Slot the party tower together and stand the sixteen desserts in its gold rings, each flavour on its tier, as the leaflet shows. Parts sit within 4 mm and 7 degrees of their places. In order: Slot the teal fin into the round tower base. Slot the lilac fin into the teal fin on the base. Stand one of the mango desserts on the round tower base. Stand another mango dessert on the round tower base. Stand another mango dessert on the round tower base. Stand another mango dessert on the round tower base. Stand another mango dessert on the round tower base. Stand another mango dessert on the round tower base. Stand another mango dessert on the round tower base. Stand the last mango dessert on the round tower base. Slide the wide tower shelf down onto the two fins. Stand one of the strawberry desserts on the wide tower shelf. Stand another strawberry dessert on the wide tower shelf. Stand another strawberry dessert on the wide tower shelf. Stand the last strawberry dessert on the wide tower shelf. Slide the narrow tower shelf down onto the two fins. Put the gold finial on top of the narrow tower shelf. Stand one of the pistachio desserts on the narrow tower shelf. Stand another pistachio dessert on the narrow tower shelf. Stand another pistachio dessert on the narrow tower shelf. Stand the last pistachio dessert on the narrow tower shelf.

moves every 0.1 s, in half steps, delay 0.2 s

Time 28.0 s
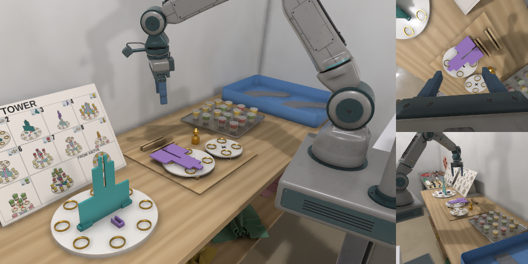C526 R479594503510599508473495596080e554502489

R530524502503462484500
R528526502505462484500
R528524500505462484500
R526522502509464489500
R526524504516464495500
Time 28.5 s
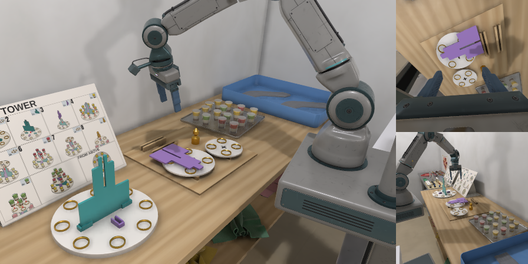C526 R486600503520597516443498582080e552503489

R524524504518462499500
R522524504520462501500
R523524506520464501500
R522522504518464501500
R518518503518464499500
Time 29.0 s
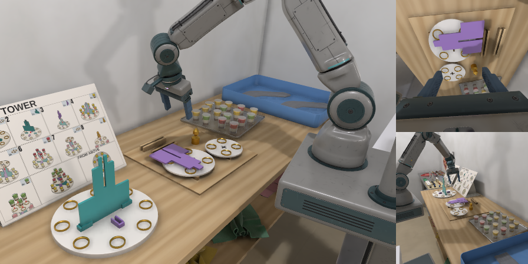C526 R493606504517592535420492559080e554501485

R512516505518464499500
R510516503520462501500
R510518503520462501500
R508518501518462501500
R506520504518464501500
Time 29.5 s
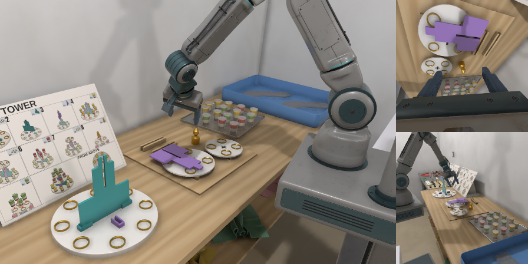C526 R497611505502585552405485529080e556498480

R504522504518464501500
R504524502520464501500e487506489
R504526502520462501500
R504528500518462501500
R502530500518462499500
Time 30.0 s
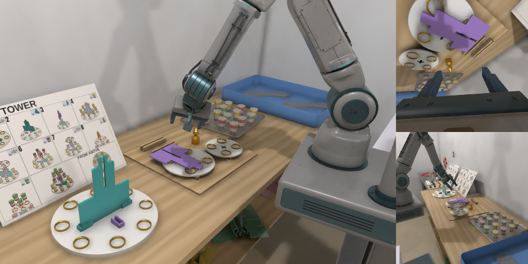C526 R498617506483576563402483495080e555498475

R500530500520464501500
R500534500520464501500
R498536500520462501500
R498536498518462499500
R498538498518462501500
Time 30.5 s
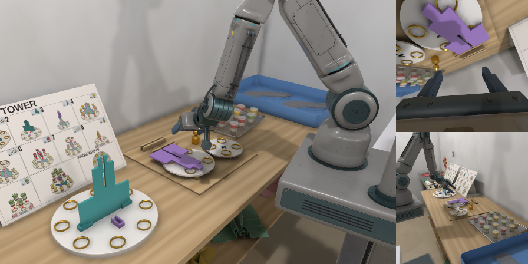C526 R499624506462565566409486462080e548503474

R498540496518462501500
R498544496520462501500
R496542496518464501500
R496538496516468501500
R498524498510480499500
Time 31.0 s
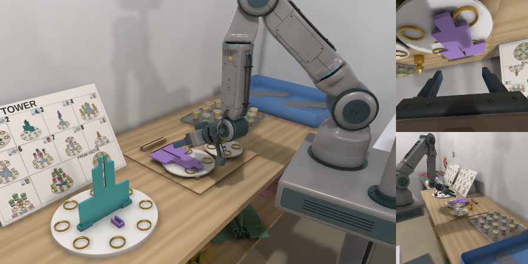C526 R499634506441554560426495433080e537515476

hold
hold
hold
hold
R504504504
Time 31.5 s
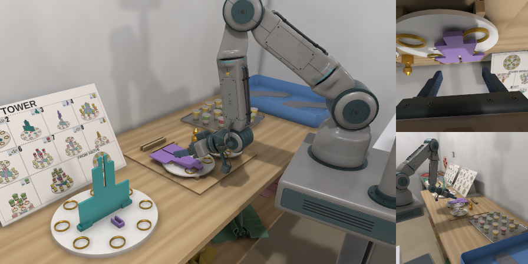C526 R498639505433550554437500422080e531522478

R508510505
R508526505498498500500
R502540502
R500550500
R500546498
R500530500
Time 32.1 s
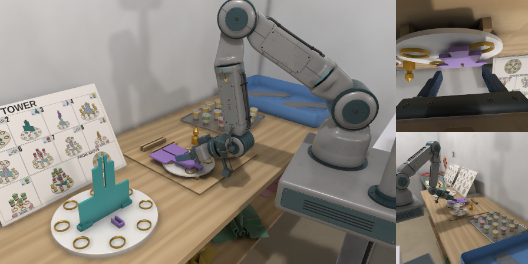C526 R499645506432551553438500422080e528527480

hold
hold
R502502500502500500476
hold
R500502500
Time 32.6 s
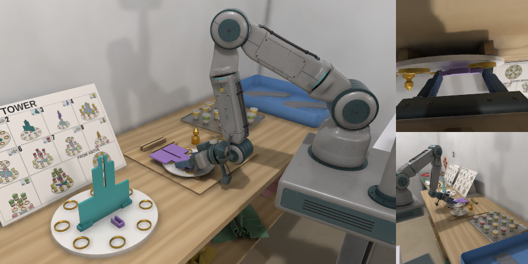C526 R499650506432550553438499422079e524534480

hold
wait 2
R500486500
R500468500
R500454500
R502452500
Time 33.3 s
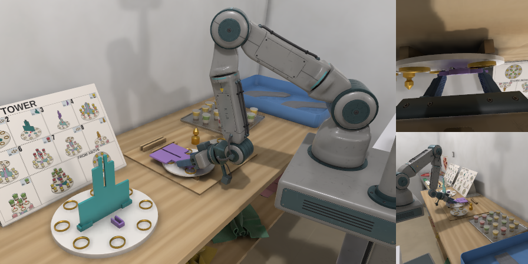C526 R499649506432550554438500422064e524534480

R500456500
R500462500
R500476500
hold
hold
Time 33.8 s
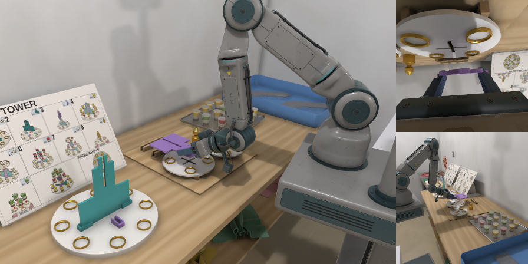C526 R499638506432550554438500421064e531522479

hold
R500478500
R500456500498502500500
R495446492486510499500
R489452485476520500500
R476456472470524498500
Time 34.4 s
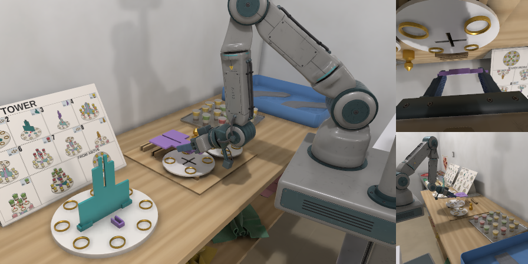C526 R499634506432550554438500422064e535517478

R469456460468524498500
R467458454468522498500
R469460456468522498500
R467462456468524496500
R467460456468524496500
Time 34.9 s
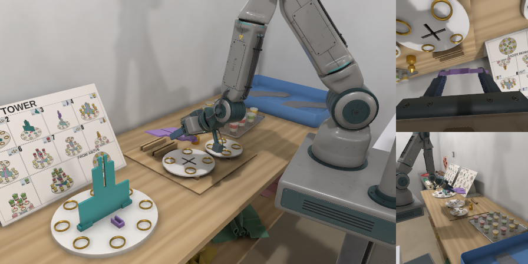C526 R494623498443564551424484437064e551501473

R467462454468524498500
R467462454468524498500
R467462454468524498500
R467460454468524498500
R469462456468524498500
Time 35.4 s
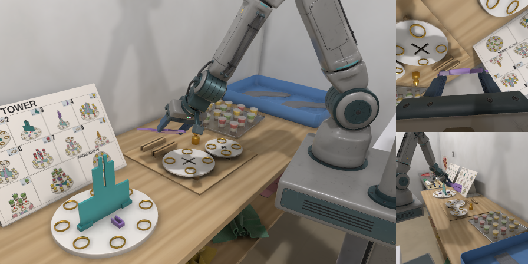C526 R486613487455579542413471460064e560494469

R469462454466524498500
R469462454466524496500
R467462452468524496500
R467462454468524496500
R467462452468524498500
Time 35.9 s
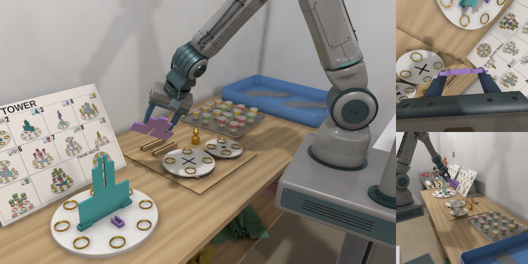C526 R477604475464590526407466488064e563493473

R467460454468524498500
R465460454468524498500
R465460452468524498500
R465460452468524498500
R465458452468522498500
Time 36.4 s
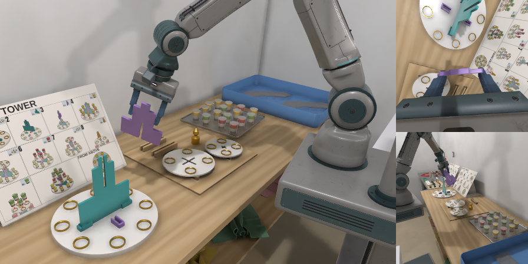C526 R469594463470595507406469517064e560495478

R465458452466522498500
R463458454466524498500
R465456452468524498500
R463460452470524498500
R465466452468522498500
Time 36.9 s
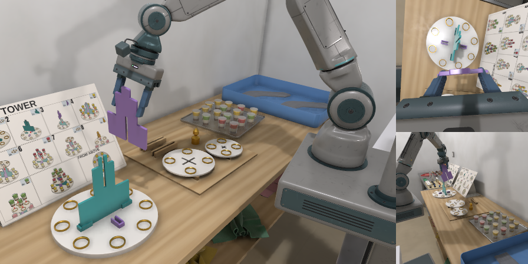C526 R460583451472595485412480543064e556498481

R471484462468522498500
R480498475470522498500
R491504489480514499500
hold
hold
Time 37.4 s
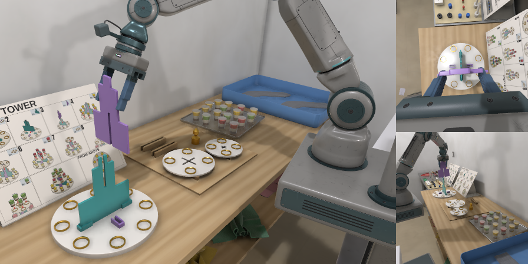C526 R452577441469589466422497563064e552502483

hold
hold
R493502488500502500500
R485504479498502500500
R482504473
R483506479498500502500
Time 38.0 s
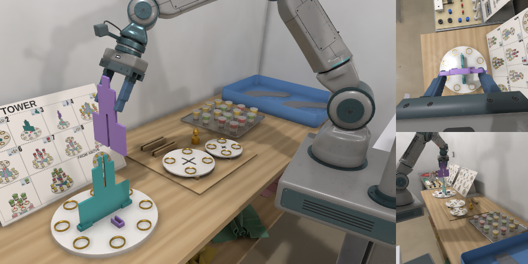C526 R451578440468588464424499565064e551502484

R491512489
R498524496
R500536500
R500548502
R500562500
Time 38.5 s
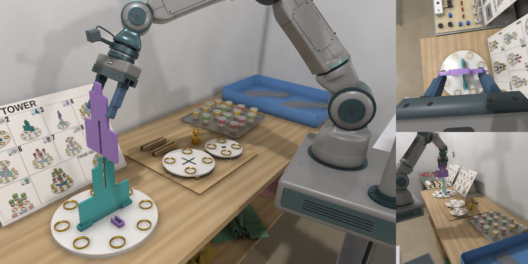C526 R448581435467587463424499565064e548505482

R502572500
R502576500
R502572502
R502562502
R502552500
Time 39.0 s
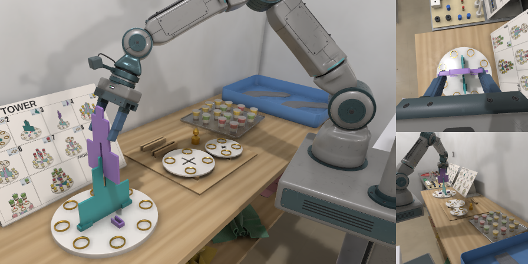C526 R448596435467587463424499565064e543509484

R502556500
R502568500
R502576500
R500572500
R500556502
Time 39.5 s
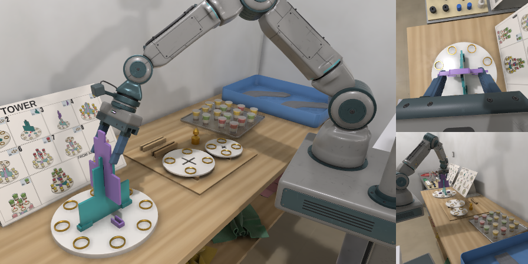C526 R448612436467587463424499565064e538516485

R502540502
R502530500
R502526500
R502518500
hold
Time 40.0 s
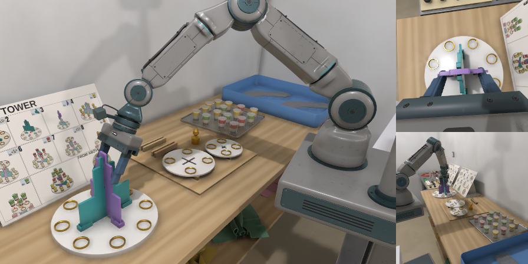C526 R448625436467587463424499565064e533522486

hold
hold
R502506500502500498512
hold
R502506500
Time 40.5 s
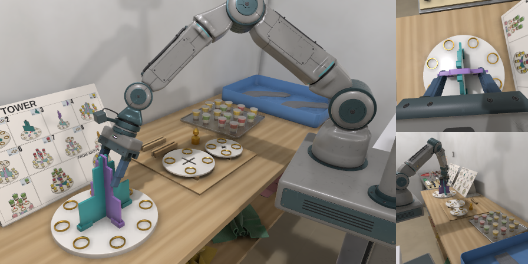C526 R448627436467586462424499565064e532524486

hold
hold
hold
hold
R500468500
R500438500
